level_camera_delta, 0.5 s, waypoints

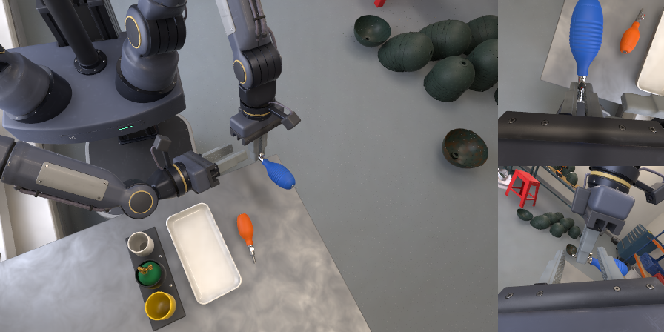R 1 653 323, 82 17 54, 51 -64 -58, 50. L 55 683 338, 7 95 -32, -77 -15 -62, 10. Camera 780, 5 91 41, 100 -5 0

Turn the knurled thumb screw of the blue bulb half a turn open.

R511502507500501500500 L495484513496494504490
